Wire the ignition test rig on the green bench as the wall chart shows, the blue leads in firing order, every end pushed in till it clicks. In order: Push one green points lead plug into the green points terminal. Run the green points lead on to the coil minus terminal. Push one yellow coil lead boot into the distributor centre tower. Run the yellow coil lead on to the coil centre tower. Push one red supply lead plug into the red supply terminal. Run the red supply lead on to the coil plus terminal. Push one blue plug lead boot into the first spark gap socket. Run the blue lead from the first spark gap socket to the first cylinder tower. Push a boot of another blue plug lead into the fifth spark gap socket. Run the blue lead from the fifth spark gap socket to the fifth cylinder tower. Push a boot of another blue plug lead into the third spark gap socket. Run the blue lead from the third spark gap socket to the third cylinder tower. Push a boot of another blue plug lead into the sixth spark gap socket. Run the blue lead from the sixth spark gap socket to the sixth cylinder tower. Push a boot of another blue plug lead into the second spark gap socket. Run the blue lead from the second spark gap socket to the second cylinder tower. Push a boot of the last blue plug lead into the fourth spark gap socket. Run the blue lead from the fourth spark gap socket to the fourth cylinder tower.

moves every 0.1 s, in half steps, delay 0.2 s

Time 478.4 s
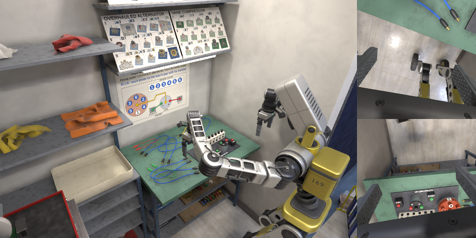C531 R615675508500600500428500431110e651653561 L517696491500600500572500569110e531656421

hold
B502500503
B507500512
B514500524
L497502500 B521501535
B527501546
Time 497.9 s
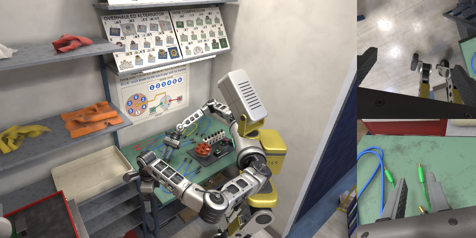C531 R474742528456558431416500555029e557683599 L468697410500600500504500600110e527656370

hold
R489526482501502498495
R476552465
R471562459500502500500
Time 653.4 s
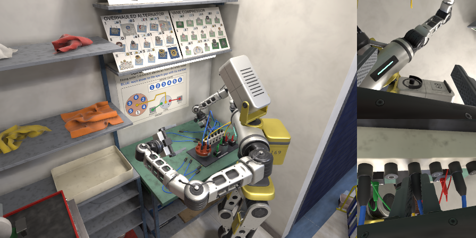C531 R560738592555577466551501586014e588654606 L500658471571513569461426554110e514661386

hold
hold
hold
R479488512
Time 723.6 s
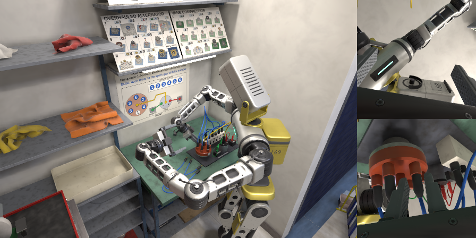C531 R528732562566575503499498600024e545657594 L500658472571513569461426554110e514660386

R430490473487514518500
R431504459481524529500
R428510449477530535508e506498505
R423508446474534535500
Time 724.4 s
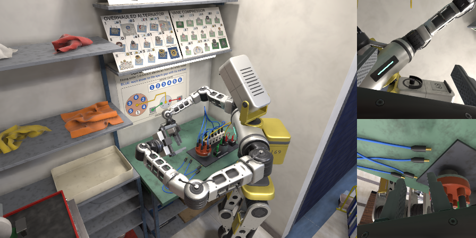C531 R497729548535588468524524594032e541656591 L500658471571513569461426554110e514660386

R413472460472538534500
R412464465472540531500
R413458470473540530500
R414452479473540530500
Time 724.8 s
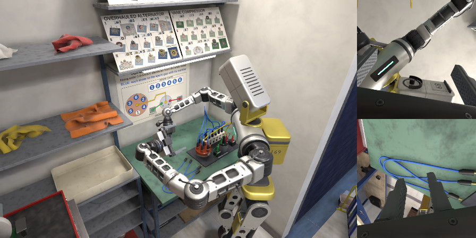C531 R479724538501584446539550578032e543658593 L500658471571513569461426554110e514660386

R415450484473542530500
R417446491471542529500e505502504
R421444499471542526500
R422444507472544524500
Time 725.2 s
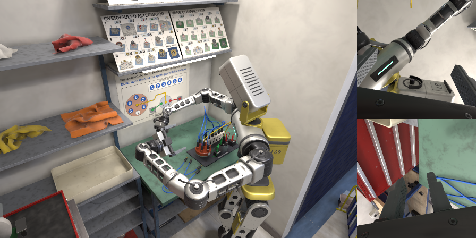C531 R460714533466569436545572553032e544660594 L500658471571513569461426554110e514660386

R426444513473546523500
R434450518475546521500
R438454524474546518500
R445464527474544515500
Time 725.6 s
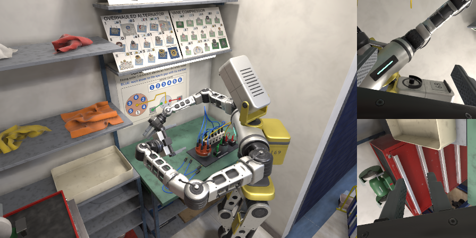C531 R443702534435547440543588522032e544661594 L500658472571513569461426554110e514660386

R454470528476542512500
R462482531478544509500
R465490537481546506500
R472506541484548501500e467470471
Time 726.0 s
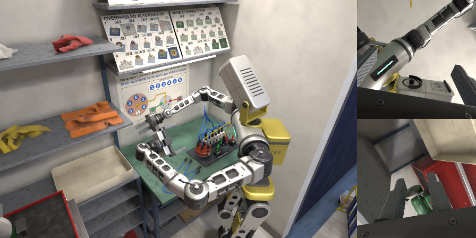C531 R432694539414528457535593492032e540655591 L500658472571513569461426554110e514660386

R480520540485550496500e473492475
R495538534488552489500e475504477
R505556526491550481500e473518475
R518568516495546476500e475526477
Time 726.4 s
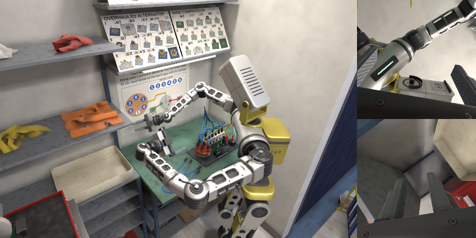C531 R425694548404523486526591468032e534647586 L500658472571513569461426554110e514660386

R531580508501542471500e471522469 Le500498500
R545584496505538466500
R556586489509534462500
R565582483511528458500
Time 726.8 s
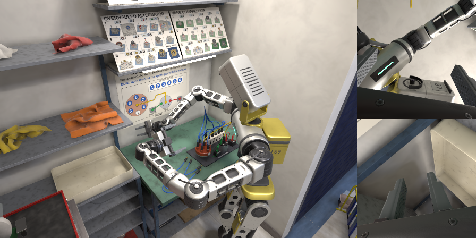C531 R429708552409539518528585456032e528652580 L500658472571513569461426554110e514660386

R570578480512524457500e469508455
R575572476514518454500e470506453
R582564473516514452500e475510457
R586554471517512450500e476514455
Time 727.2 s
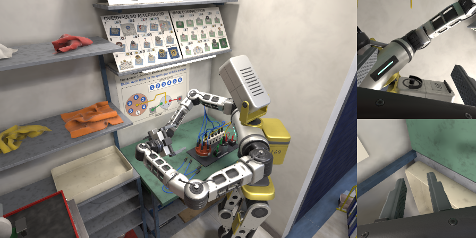C531 R441724549428558537540580455032e521654571 L500658472571513569461426554110e514660386

R589546471518510449500e479512455
R590536472518508449500
R593526472518506449500
R592518473516506447500
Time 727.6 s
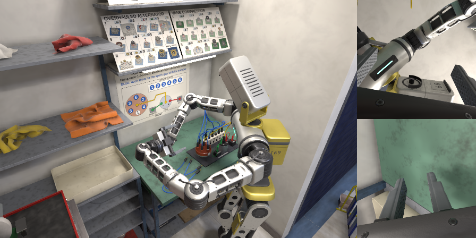C531 R461739542460575553565564459032e516656562 L500658472571513569461426554110e514660386

R591510475515506446500
R591500475513506445500e491512466
R582492476511506448500e493510470
R549492484507504468500e496508482
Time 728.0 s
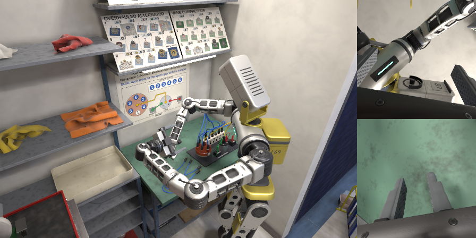C531 R481743536493577564584539463032e514660554 L500658471571513569461426554110e514660386

R516498495e499504494
R502500501
hold
hold
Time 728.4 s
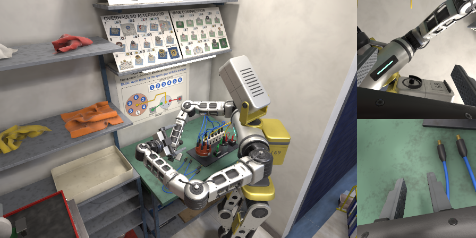C531 R492742533513573568591519462032e512662549 L500658471571513569461426554110e514660386

hold
hold
R499500502
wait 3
R525496493500504483500
R551492488502506467500
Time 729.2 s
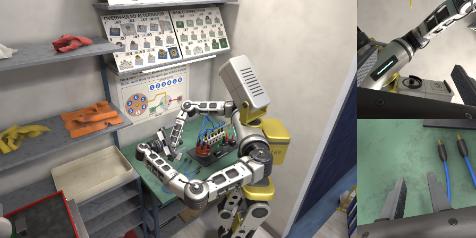C531 R492742533513573568590520462032e513662549 L500658472571513569461426554110e514660386

R552498494503506470500
R539508504501506478500
R522508507501504488500
hold
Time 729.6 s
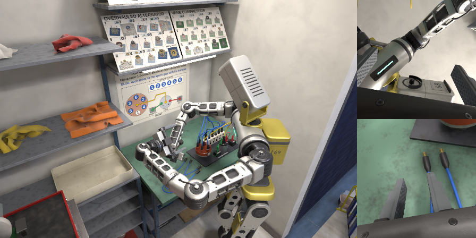C531 R500741532527569568591505459032e513664549 L500658471571513569461426554110e514660386

hold
hold
R510526520500500500497
R519552539500498500500
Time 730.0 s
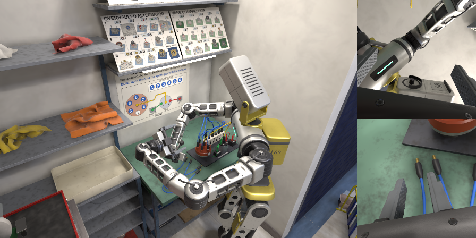C531 R503742532531567567591500458032e513666549 L500658471571513569461426554110e514660386

R523560547e510522520
R520556540497496500500
R516544532
R515534523
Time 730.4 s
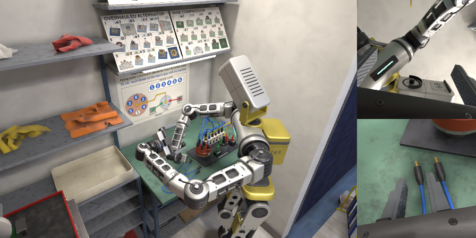C531 R506751539531567568591500458029e515669552 L500658472571513569461426554110e514660386

R508520516
R504510508
R500504503
hold
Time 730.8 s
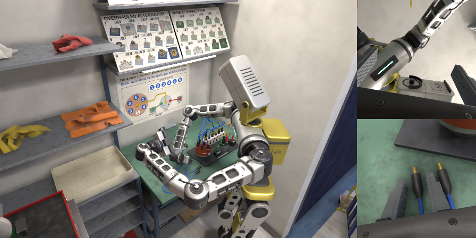C531 R509758545530567567591500459029e516673555 L500658472571513569461426554110e514660386

hold
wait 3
R500498497
hold
R501500498
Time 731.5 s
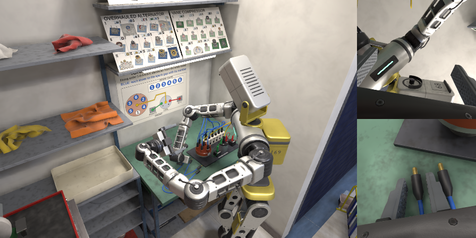C531 R509759545530568567591500459029e516673555 L500658471571513569461426554110e514660386

hold
hold
R500500500501500498471
hold
hold
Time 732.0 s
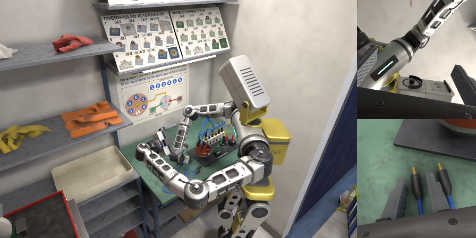C531 R509759545530568567591500460029e516673555 L500658472571513569461426554110e514660386

hold
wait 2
R498480499498500503500
R498456499493500502500
R496430495488500503500
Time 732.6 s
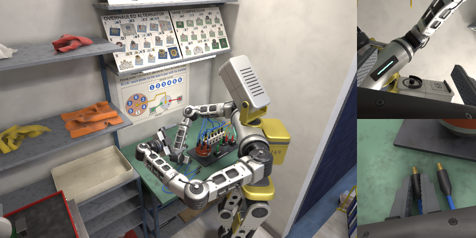C531 R509759545530567568591499459013e516673555 L500658472571513569461426554110e514660386

R494414491484502505500
R491402488480504510500e516428552
R491396488479504512500e522424554
R490392487476504512500e531428553
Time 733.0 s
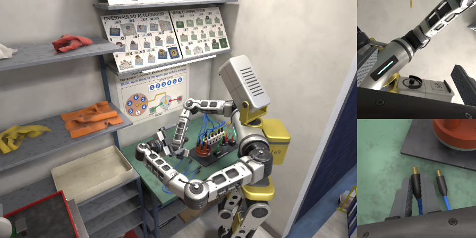C531 R508745543528574562591499460013e518663563 L500658471571513569461426554110e514660386

R490392487475504514500e538438553
R490392487475504514500e542442548
R490392487475506517500
R490392487477506518500
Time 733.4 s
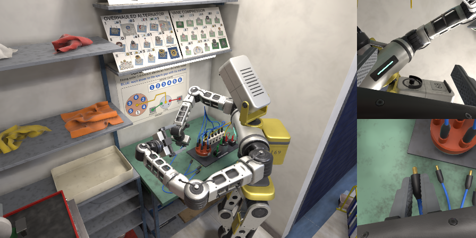C531 R506722541521586547590501457013e524648575 L500658471571513569461426554110e514660386

R488392489477506518500
R488392489476506519500
R489390492477506521500e545460526
R490390493479506522500
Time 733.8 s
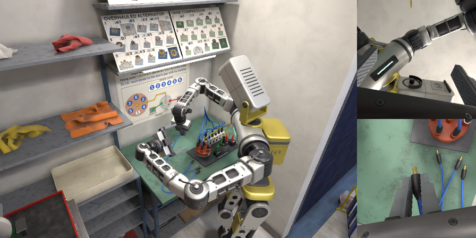C531 R504698538510595530588505453013e534638584 L500658471571513569461426554110e514660386

R489390492479508525500
R489390494481508526500
R489390494483508527500
R488390496483508527500e531472508
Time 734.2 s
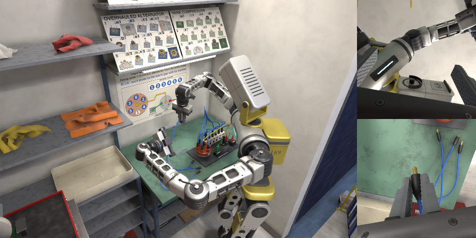C531 R502674536495599513584512447013e543630589 L500658471571513569461426554110e514660386

R487388498484510528500e528468503
R487388500487512530500e523470499
R486390502489512532500e521470495
R482392504491512533500
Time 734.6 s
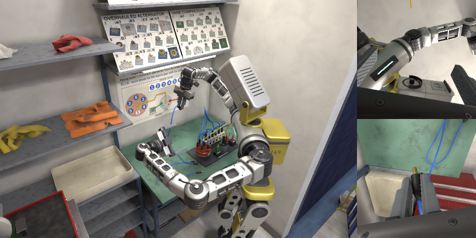C531 R499650535475597502577521440013e550624590 L500658472571513569461426554110e514660386

R478394509494514535500
R473408513499516534500
R470426517505518531500
R470454520508516523500
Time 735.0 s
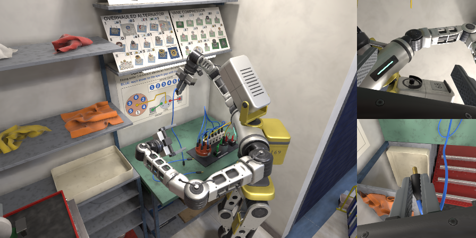C531 R496627537452588499564534432013e553618589 L500658472571513569461426554110e514660386

R474474518509514514500
R484490511507508508500
hold
R499500502
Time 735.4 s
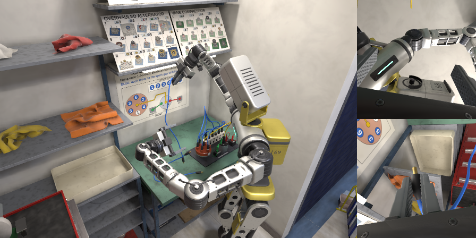C531 R490615540438578510549548427013e553614586 L500658472571513569461426554110e514660386

hold
hold
hold
hold
